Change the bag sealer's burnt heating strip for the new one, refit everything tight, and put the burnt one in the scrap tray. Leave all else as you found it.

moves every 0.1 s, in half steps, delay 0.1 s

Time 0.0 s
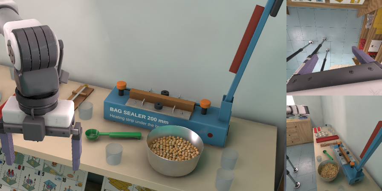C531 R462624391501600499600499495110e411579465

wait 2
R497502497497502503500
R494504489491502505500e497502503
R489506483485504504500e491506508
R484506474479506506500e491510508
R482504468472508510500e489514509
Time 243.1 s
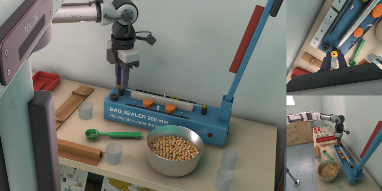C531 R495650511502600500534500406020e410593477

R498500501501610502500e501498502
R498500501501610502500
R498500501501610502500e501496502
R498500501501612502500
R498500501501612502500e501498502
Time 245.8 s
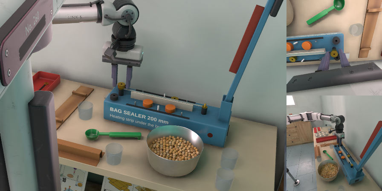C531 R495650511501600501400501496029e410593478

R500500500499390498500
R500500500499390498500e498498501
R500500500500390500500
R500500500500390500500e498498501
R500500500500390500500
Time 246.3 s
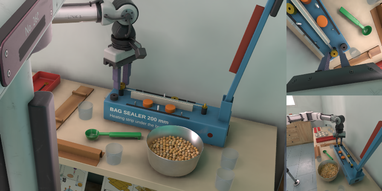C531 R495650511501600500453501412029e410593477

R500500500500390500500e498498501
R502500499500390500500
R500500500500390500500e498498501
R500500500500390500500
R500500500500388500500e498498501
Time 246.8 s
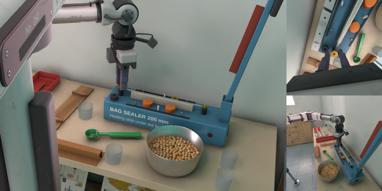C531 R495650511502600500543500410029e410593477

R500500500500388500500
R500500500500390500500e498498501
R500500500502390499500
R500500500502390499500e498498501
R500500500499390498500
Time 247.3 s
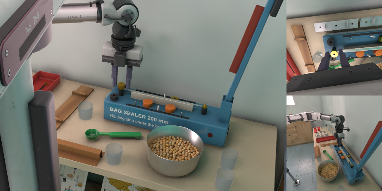C531 R495650511501600501600498503029e410593477

R500500500499390498500e501498502
R500500500500390500500
R500500500500390500500
R500500500502392499500
R500500500500406500500
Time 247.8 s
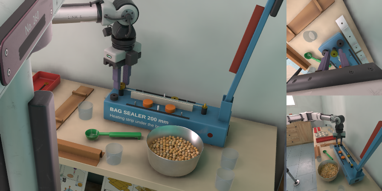C531 R495650511501600501548499588029e410594477

R500500500500426500480
R500500500500454500500
R500500500500482500500
R498500501500520500500
R498500501500556500500
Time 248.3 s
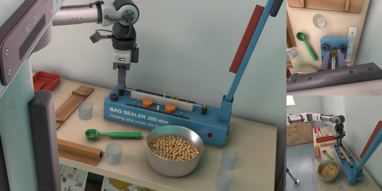C531 R495650511501600501505499600020e410595477

R500500500500584500500
R500500500500602500500
R500500500500608500500
R500500500500610500500e498468501
R500500500500610500500
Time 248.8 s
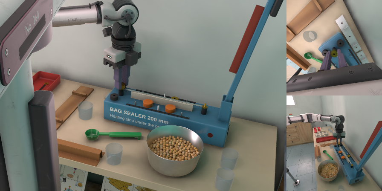C531 R495650511502600501579498561020e410594477

R498500501500610500500e498488501
R500500500501610502500
R500500500501610502500e501498502
R500500500501612502500
R500500500501612502500e501498502
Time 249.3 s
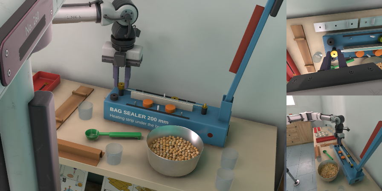C531 R495650511502600501592498462020e409593477

R500500500500610503500
R500500500501610502500e503498503
R500500500501610502500
R498500501501610502500e501498502
R500500500500610500500
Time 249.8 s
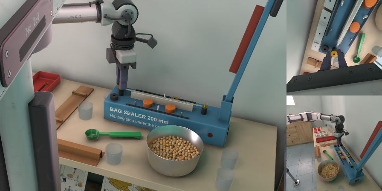C531 R495650511502600500514500401020e410593477

R500500500501610502500e501496502
R500500500501612502500
R500500500500612500500e501498502
R498500501500610500500
R498500501500610500500e501498502
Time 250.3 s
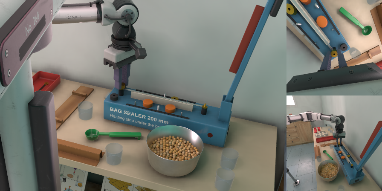C531 R495650510501600500421501439020e410593477

R498500501501610502500
R500500500501610502500e501498502
R500500500501610502500
R498500501501608502500e501496502
R498500501500594503500
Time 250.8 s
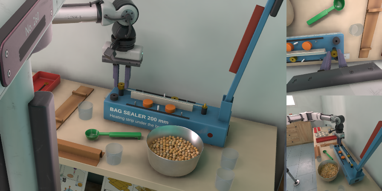C531 R495650511502600501407501537020e410593477

R498500501500574503510
R500500500501548502509
R500500500500524500500
R498500501500508500500
hold
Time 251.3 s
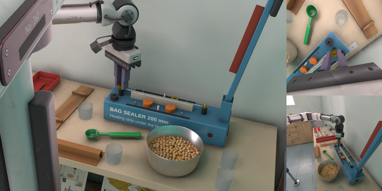C531 R495650511501600500436501577023e410593477

R500500500
hold
hold
hold
R500500500500472500500e501492502
R500500500500440500500
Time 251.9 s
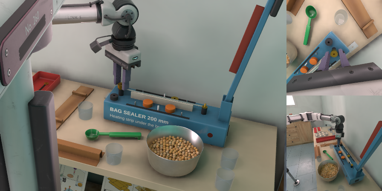C531 R495650511501600501434500575029e410593477

R500500500500414500500e501498502
R500500500500398500500
R500500500500390500500e501500502
R500500500500390500500
R500500500500390500500e498498501
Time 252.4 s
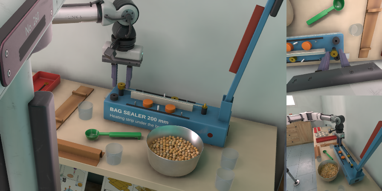C531 R495650511501600500400501496029e410593478

R500500500502390499500
R500500500502390499500e498498501
R500500500499390498500
R500500500499390498500e501498502
R500500500500390500500
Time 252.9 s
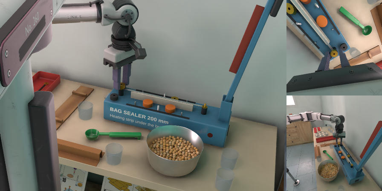C531 R495650511502600500453501412029e410593477

R500500500500390500500e501498502
R502500499500390500500
R500500500500388500500e501498502
R500500500500388500500
R500500500500390500500e498498501
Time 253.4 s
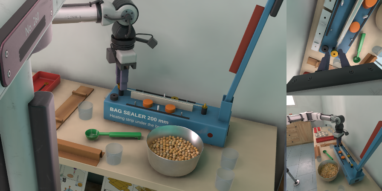C531 R495650511501600500553500415029e410593477

R500500500500390500500
R500500500502390499500e498498501
R500500500500390497500
R500500500499390498500e498498501
R500500500500390500500
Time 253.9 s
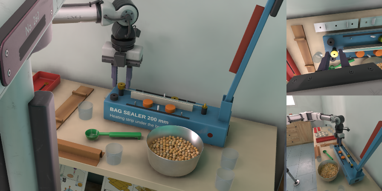C531 R495650511502600501600498503029e409593477

R500500500500390500500e501498502
R500500500499390498500
R500500500500390500500e501498502
R500500500500392500500
R500500500502406499500e498498501
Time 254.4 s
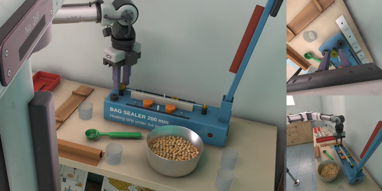C531 R495650511501600501548499587029e410593478

R500500500502426499471
R500500500500452500500
hold
R500500500500514500500
R500500500500544500500e498496501
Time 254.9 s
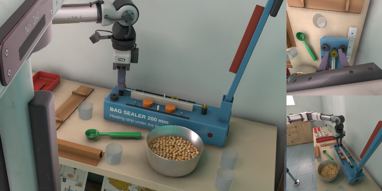C531 R495650511501600501503499600021e410593478

R500500500500574500500
R500500500500596500500e498498501
R500500500500606500500
R500500500500608500500e498498501
R500500500500608500500
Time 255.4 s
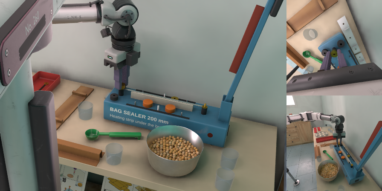C531 R495650511502600501575498567020e409593477

R500500500500608500500e501500502
R500500500501608502500
R500500500501608502500e501498502
R500500500501608502500
R500500500501608502500e501498502
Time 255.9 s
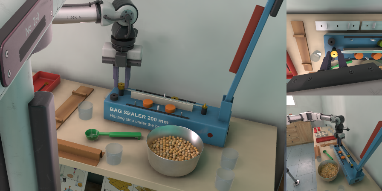C531 R495650511502600501596498471020e409593477

R500500500500608503500
R500500500500608503500e503496503
R500500500501608502500
R498500501500608500500e500498503
R498500501500608500500
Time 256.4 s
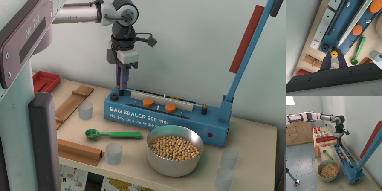C531 R495650511502600500526500403020e410593477

R498500501501608502500e500500500
R500500500501606502500
R500500500501606502500e501496502
R498500501500608500500
R498500501501608502500e501496502
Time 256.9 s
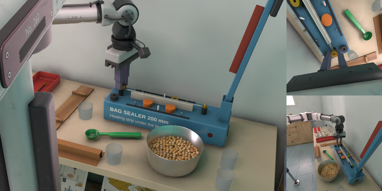C531 R495650510501600500439501420020e410593478

R498500501501608502500
R498500501500604500500e501498502
R498500501500586500500
R498500501500564500500
R500500500501536502500
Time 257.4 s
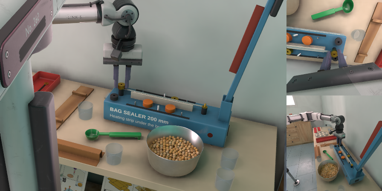C531 R495650511501600500400501502020e410593477

R500500500501514502500
hold
hold
R500500500500524500500
R500500500500542500500e501494502
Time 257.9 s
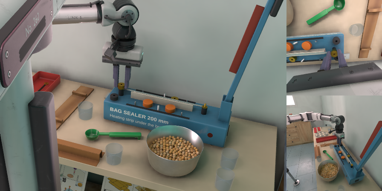C531 R495650511501600501402501518020e410593478

R500500500500548500500
R499500498498546501500
R499500498498530501500
R498500501500512500500
hold
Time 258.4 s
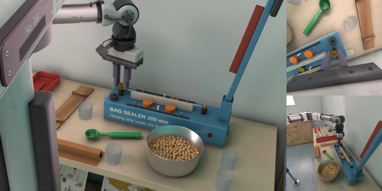C531 R495650510501600500413501550022e410593478

hold
R500500500500520500500
R500500500501540502500
R500500500501548502500e501494502
R498500501500544500500
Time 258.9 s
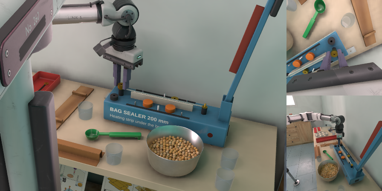C531 R495650511501600501424500565021e410593478

R498500501500526500500
hold
hold
R500500500500498500510
R498500501500492500509
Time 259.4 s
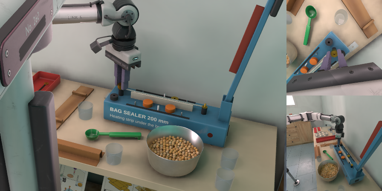C531 R495650511501600501436500577020e410593477

R498500501500476500500
R500500500500454500500e501496502
R502500499500430500500
R500500500500412500500e501498502
R500500500500404500500
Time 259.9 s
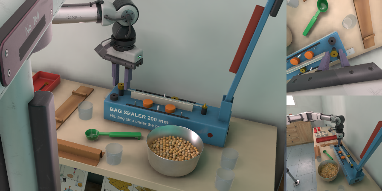C531 R495651511501600500407501536029e410593478

R500500500500402500500e501500502
R500500500500402500500
R500500500500402500500e498498501
R500500500500402500500
R500500500500406500500e498498501
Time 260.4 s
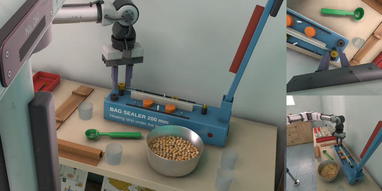C531 R495650511501600500415501447029e410593478

R500500500500424500500
R500500500500444500471
R500500500500464500500
hold
R500500500500520500500
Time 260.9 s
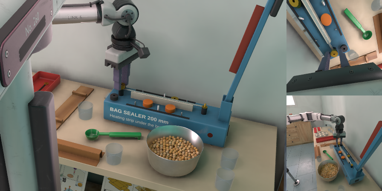C531 R495650511501600500448500415022e410593478

R500500500500550500500e498494501
R500500500500562500500
R500500500500560500500
R502500499500538500500
hold
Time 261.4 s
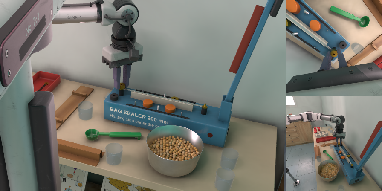C531 R495650511501600500416501445021e410593478

R500500500500506500500
hold
R500500500500508500500
R500500500500524500500
R500500500500540500500e498496501
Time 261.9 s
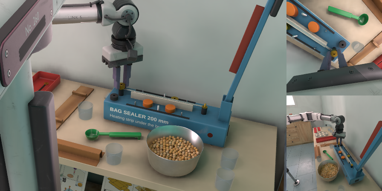C531 R495650511501600500413501452021e410593478

R500500500500548500500
R500500500500546500500
R500500500500530500500
hold
hold
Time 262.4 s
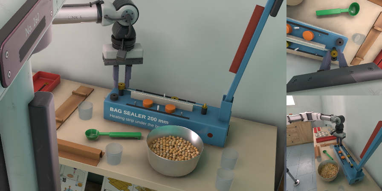C531 R495650511501600500402501479022e410593478

R499500498500520500500
R499500498500540500500e501494502
R500500500500546500500
R500500500500542500500
R500500500500526500500
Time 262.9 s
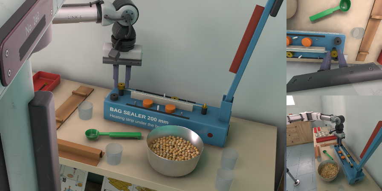C531 R495650511501600500400501507021e410593477

hold
hold
R500500500501522502500
R500500500501540502500
R499500498498548501500e501496502
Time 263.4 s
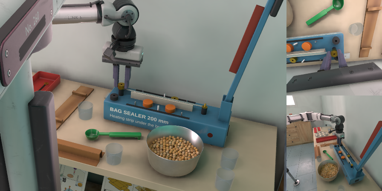C531 R495650511501600501404501527021e410593478

R499500498498548501500
R498500501500530500500
R498500501500512500500
hold
hold
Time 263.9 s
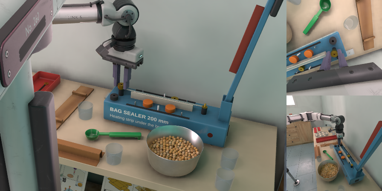C531 R495650511501600500412501547022e410593478

R500500500500520500500
R500500500500540500500
R498500501501548502500e501496502
R498500501501544502500
R498500501500526500500
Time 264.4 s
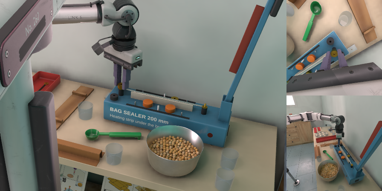C531 R495650511501600501431500572021e410593478

hold
hold
R498500501500498500510
R498500501500490500508
R498500501500464500500
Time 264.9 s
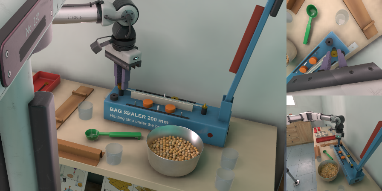C531 R495650511501600501432501574021e410593478

R500500500500434500500e501496502
R502500499500410500500
R500500500500396500500e501496502
R500500500500392500500
R500500500500390500500e501498502
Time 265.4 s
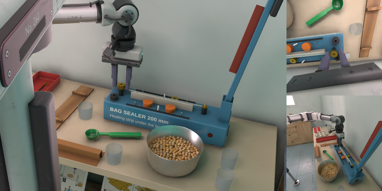C531 R495650511501600500400501500029e410593478

R502500499500390500500
R500500500500392500500e498498501
R500500500500404500500
R500500500500422500471
R500500500500450500500
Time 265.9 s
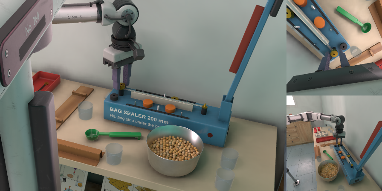C531 R495650511501600500440501420029e410593478

hold
R500500500500518500500e498494501
R500500500500548500500
R500500500500562500500
R500500500500562500500
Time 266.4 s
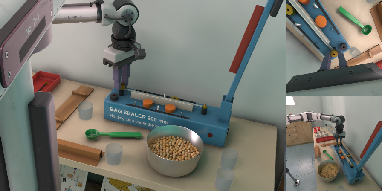C531 R495650511501600500425501433021e410593478

R500500500500540500500e498496501
hold
hold
hold
R500500500500522500500
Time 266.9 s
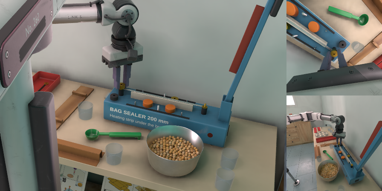C531 R495650511501600500416501446020e410593478

R500500500500542500500
R500500500500550500500
R500500500500546500500e501496502
R499500498500528500500
R499500498500512500500
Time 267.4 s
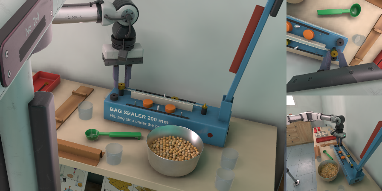C531 R495650511501600500402501478022e410593478

hold
hold
R500500500500500500510
R500500500500500500506
hold
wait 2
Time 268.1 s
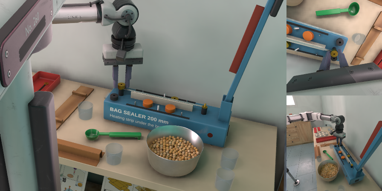C531 R495650511501600500402501480028e410593477

hold
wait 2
R500486500
R502474499500496500500
R510466497500480500500
R522466495503460500505
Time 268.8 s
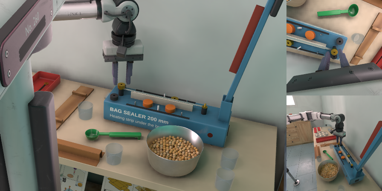C531 R496646510501600500404502473028e411591478

R536476494504434499500e529478504
R548488492505412496500e535484505
R553494493503402495500e543494506
R553496493503400495500e542496504
R553498493504400492500e542498504
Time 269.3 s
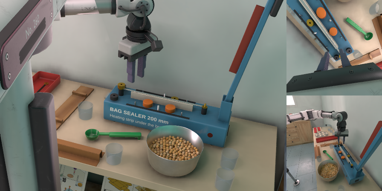C531 R508642508502600504451505413033e420587479

R555498491504400492500e540494501
R552498491504400492500
R552498491502400490500
R553498493503400487500e544500500
R555498491503400487500e544496497
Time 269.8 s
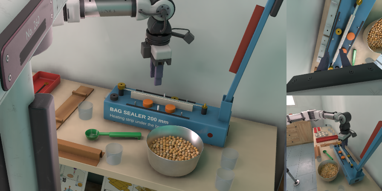C531 R523641506505599509543506410033e432587479

R554498490503402487500e546496496
R551504492501406486500e543502496
R540514496501424489500
R527526496501446492500
R516530497501470494500
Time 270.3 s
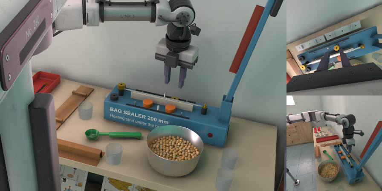C531 R535644504506599514594499465033e443589478

R504528499
R500518500
R500506500500500500500
R500500500
hold
hold
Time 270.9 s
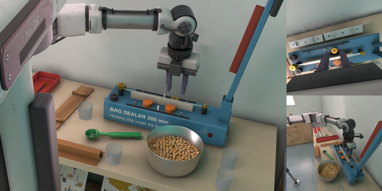C531 R536648504506599514595499469033e443591478

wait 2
R500508500
R500516500
R498528501
R497534500e501510502
R497530500
